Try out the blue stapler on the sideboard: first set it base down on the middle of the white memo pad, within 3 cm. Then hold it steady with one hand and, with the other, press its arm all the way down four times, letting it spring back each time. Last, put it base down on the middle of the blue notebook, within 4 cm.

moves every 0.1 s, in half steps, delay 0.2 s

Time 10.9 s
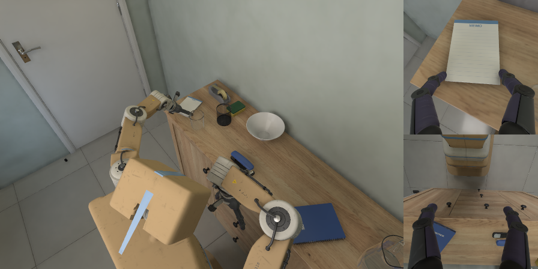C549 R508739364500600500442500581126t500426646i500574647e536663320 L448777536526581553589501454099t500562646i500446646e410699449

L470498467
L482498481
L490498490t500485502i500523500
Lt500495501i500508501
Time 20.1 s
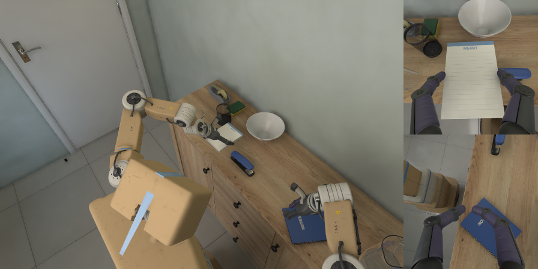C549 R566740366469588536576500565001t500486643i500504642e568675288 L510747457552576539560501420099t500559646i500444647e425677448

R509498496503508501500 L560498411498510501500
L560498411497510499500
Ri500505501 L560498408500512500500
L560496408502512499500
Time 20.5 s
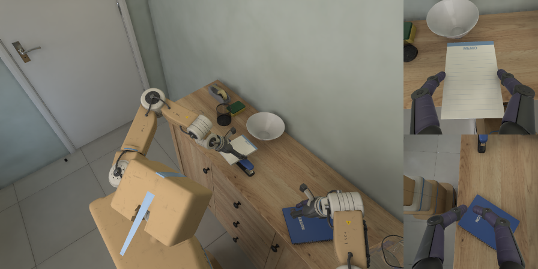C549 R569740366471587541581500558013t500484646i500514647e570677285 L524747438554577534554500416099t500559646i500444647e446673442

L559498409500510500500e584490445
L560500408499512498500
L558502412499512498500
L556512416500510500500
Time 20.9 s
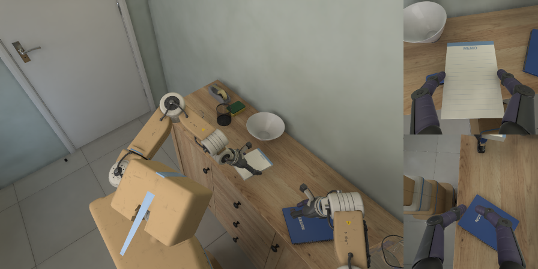C549 R569740366471587541581500558015t500484646i500516646e570677285 L538748418557577530546500411099t500559646i500444647e464671431

L546530430500508500500
L531548450499506498500
L515560473501504497500
L503566491
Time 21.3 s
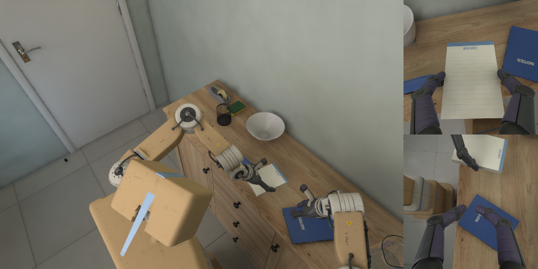C549 R569740366471587541581500558016t500484646i500516646e570677285 L549756402558577526541500409099t500559646i500444647e477676420

L497570499
L496570501
L494558502
L494544502
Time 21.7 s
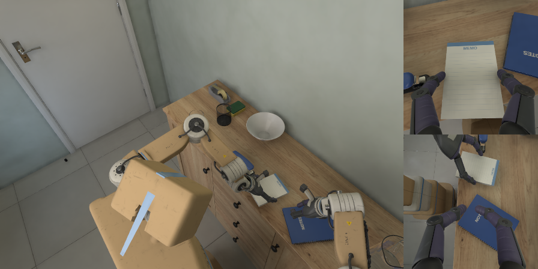C549 R569740366471587541581500558016t500484646i500516646e570677285 L550770401559576526540501409099t500559646i500444647e480687419

L496526501
L497510499t500485501i500522500
Lt500495501i500507501
Lt500501500i500499500
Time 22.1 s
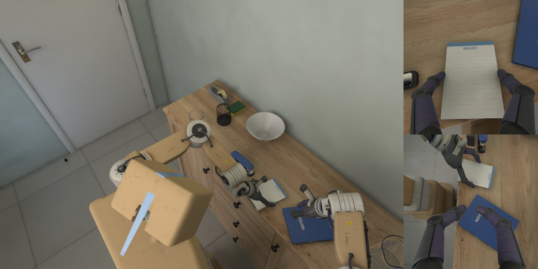C549 R569740366471587541581500558016t500484646i500516646e570677285 L550777401559576526540501408099t500559646i500443646e480692419

Lt500503500i500497500
Lt500505500i500495500
Lt500510500i500489500
Lt500507500i500491500
Li500495500
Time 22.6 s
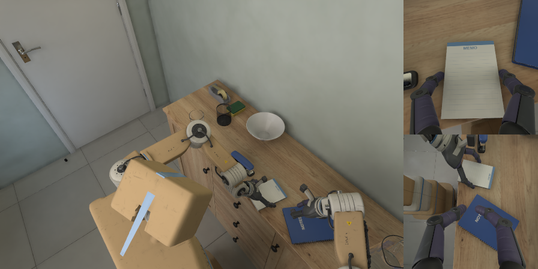C549 R569740366471587541581500558016t500484646i500516646e570677285 L550777402559576526540500408118t500568646i500434647e480692419

hold
Lt500499500
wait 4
R494496499 L496498501
R492496498 L495500503
hold
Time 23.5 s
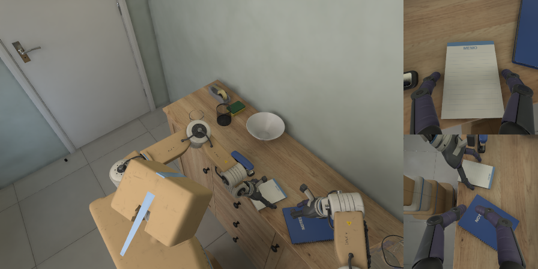C549 R569740366471587541581500558016t500484646i500516646e570677285 L550777402559576526540500408121t500569646i500431647e480692419

hold
hold
L497486499
L497470499
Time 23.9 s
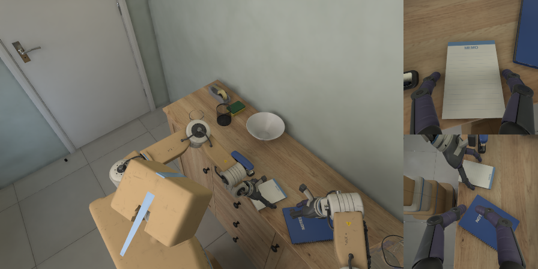C549 R569740366471587541581500558016t500484646i500516646e570677285 L549777402559576526540500408122t500570646i500431647e480692420

L497444499
L498422501
L497418502499496503500
L496424508497488507500
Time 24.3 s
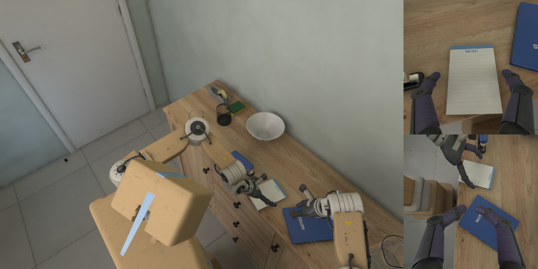C549 R569740366471587541581500558016t500484646i500516646e570677285 L549769402559576526540500408121t500569646i500431647e479685421

L489446520495474513500
L484466530491462518500e510466472
L482484537486452522500e511466466
L479490541481448522500t500494500i500506500e515470461
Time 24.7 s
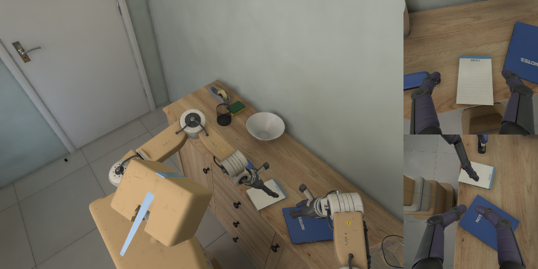C549 R569740366471587541581500558016t500484646i500516646e570677285 L548756405550581531552500415121t500569646i500431647e479676417

L479492544480446521500t500488500i500512500e511476466
L477490545478446517500t500489500i500512500e511488473
L477492545477446516500t500492500i500511500e510498479
L478494546473446514500t500495500i500512500e511508485
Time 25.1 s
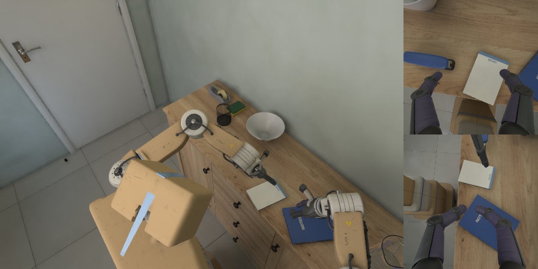C549 R569740366471587541581500558016t500484646i500516646e570677285 L543754415524591533581500441104t500560646i500440647e481670411

R497496499 L478492546474448511500t500496500i500512500e512520492
L474494547474448508500t500495500i500512500e511528498
L472496548472446505500t500493500i500511500e508528502
L472494548471446503500t500491500i500505500e506524505
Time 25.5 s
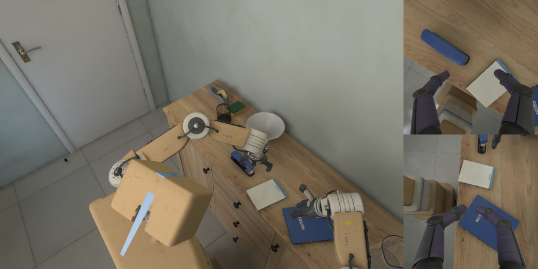C549 R569739366471587541581500558016t500484646i500516646e570677285 L538754424504598519597500477083t500553646i500454647e482673410

L471494549470448499500t500491500i500504500e499522516
L471496546473448496500t500492500e490520528
L468496546474446494500t500503500i500503500e478516546
L467500544474448491500t500496500i500512499e467516554
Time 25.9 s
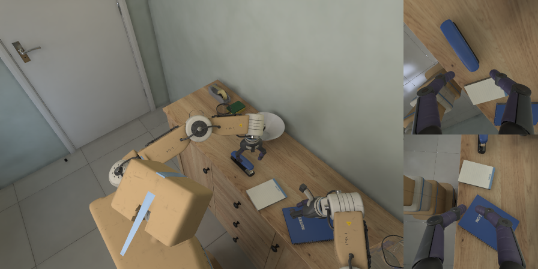C549 R569739366471587541581500558016t500484646i500516646e570677285 L533753436501600495597500523063t500542646i500462647e481676414

L470514538476456490500t500497500i500504500
L476530529482466491500t500488499i500511498
L482536517491478494500t500498500i500494500
L491530504498490497500
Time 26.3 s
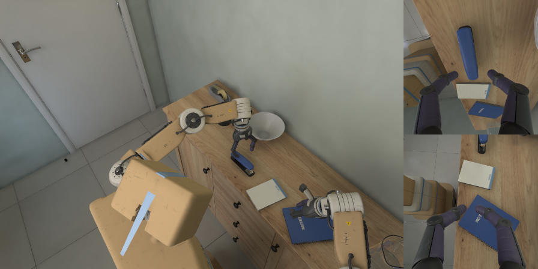C549 R569739366471587541581500558016t500484646i500516646e570677285 L528755444511598481586500552054t500539646i500469646e473680427

L493516497499498498500
hold
hold
hold
